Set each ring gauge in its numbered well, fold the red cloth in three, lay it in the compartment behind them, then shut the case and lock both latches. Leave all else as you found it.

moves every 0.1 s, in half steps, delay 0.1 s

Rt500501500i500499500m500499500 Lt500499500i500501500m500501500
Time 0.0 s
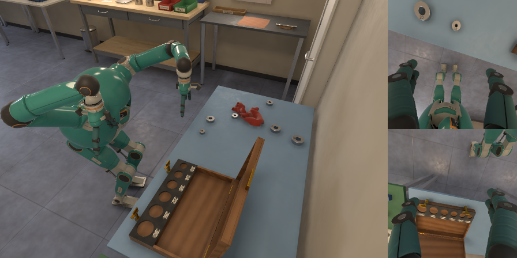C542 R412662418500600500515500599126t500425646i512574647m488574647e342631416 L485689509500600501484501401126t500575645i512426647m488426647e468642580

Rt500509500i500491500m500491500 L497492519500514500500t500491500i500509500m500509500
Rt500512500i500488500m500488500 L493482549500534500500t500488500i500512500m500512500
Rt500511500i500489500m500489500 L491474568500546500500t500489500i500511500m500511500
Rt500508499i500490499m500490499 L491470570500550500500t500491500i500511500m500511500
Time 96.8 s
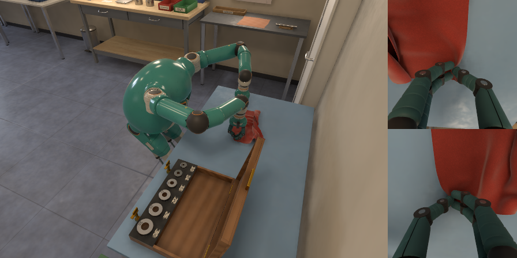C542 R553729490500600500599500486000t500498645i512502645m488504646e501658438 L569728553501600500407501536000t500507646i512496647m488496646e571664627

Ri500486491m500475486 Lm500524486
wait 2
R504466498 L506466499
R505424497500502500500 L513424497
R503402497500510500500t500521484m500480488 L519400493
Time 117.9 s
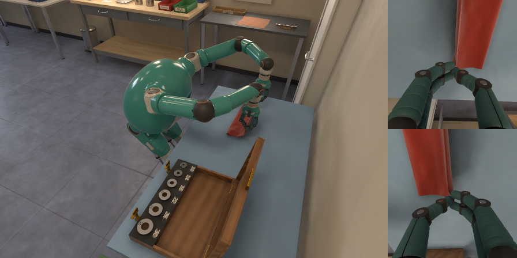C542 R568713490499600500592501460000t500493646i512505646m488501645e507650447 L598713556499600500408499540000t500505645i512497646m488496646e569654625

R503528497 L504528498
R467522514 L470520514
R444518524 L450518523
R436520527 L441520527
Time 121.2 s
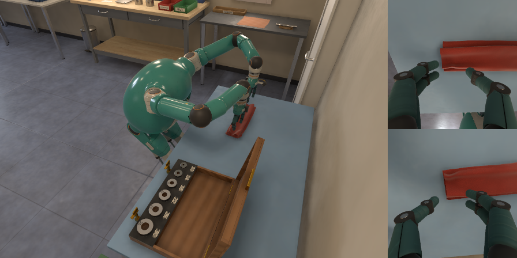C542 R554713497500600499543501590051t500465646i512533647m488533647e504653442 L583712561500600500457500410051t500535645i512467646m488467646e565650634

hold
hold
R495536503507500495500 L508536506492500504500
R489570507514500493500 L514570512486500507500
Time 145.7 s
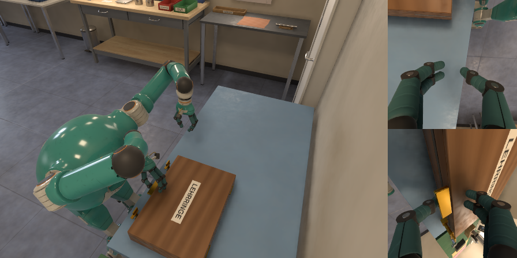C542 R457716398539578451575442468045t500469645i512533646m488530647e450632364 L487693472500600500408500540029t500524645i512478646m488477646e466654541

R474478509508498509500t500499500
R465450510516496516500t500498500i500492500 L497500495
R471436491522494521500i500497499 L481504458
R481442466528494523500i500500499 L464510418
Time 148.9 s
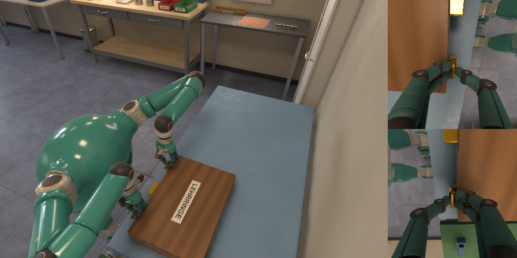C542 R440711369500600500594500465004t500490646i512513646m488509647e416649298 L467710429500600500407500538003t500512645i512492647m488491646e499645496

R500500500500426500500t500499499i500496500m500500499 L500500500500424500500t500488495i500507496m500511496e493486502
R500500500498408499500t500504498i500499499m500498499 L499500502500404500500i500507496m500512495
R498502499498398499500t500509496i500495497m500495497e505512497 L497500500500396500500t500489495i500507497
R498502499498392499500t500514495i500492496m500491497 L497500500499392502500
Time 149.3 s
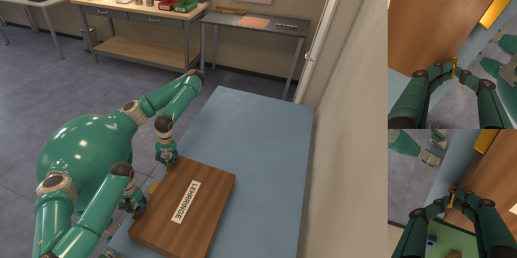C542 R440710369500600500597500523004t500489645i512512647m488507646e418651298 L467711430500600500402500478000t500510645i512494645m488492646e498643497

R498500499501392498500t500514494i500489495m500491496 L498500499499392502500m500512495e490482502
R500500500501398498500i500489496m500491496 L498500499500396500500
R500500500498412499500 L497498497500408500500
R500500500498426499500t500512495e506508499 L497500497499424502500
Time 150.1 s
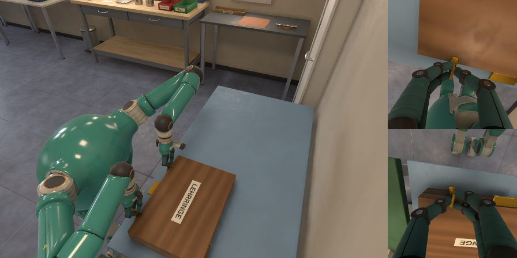C542 R440711369500600500520500598000t500491645i512512646m488506646e420657297 L468710430501600500480501402001t500510644i512494645m488490647e495638497

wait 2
R498498499t500506497i500495498m500495498 L495498496t500495498i500503499m500508497
R498496499t500499500i500499500m500499500 L495494496t500499500i500500501m500501500
R498488499t500498500i500501500m500501500 L495488496t500501500i500498500m500499500e494490501
R497478500t500497500i500503500m500503500 L497478497t500503500i500498500m500498500e491486505
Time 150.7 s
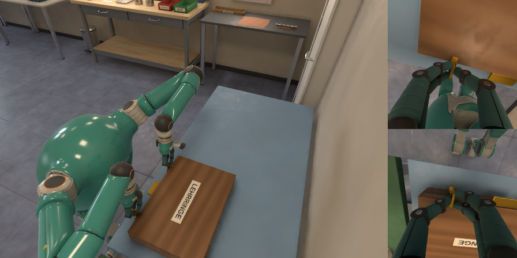C542 R440710369500600500519500598003t500490646i512513647m488507647e420657297 L468710430500600500481500402003t500510645i512493647m488488648e495638497

R497454500t500497499i500504499m500504499 L498454499t500505500i500497499m500498499e485482511
R500432500t500492500i500508500m500509500 L498430499t500509500i500491499m500493498e488486514
R500420500t500488500i500511500m500514500 L500420500t500511500i500487500m500490499e491490508
R500426500i500507500 L500426500t500509501i500488501e495494503
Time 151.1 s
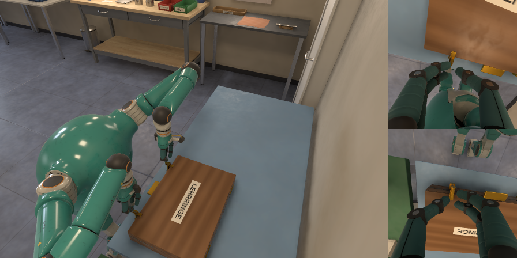C542 R440699369500600500519500598013t500485645i512518647m488513646e418652298 L467698429500600500481500402013t500516645i512487646m488484647e493635499

R500456500 L500456500e499498502
R500484500500498500500 L500486500m500498500
Li500498500
Lt500501500
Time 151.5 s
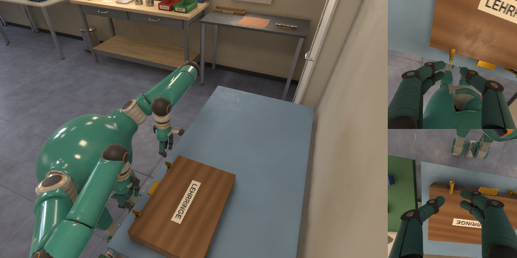C542 R440690369500600500519500598029t500476645i512523646m488522646e417647300 L467690430500600500481500402029t500523646i512478647m488477647e492634500

R500502500
hold
hold
hold
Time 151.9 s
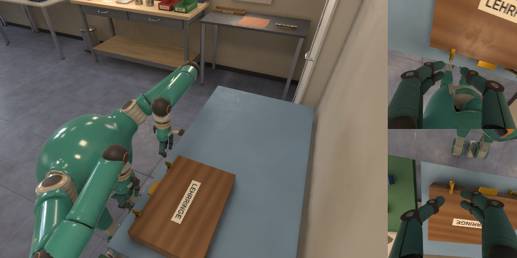C542 R440691369500600500519500598030t500476645i512523646m488523646e417647300 L467690430500600500481500402030t500524646i512477647m488477647e492634500

hold
hold
hold
hold
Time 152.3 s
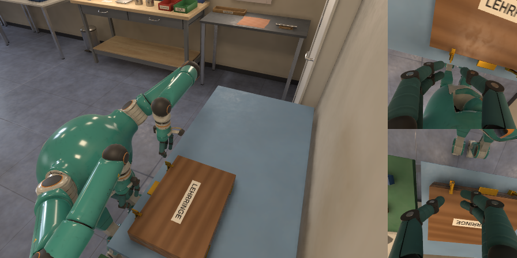C542 R440691369500600500519500598030t500476645i512523646m488523646e417647300 L467690430500600500481500402030t500524646i512477647m488477647e492634500

done
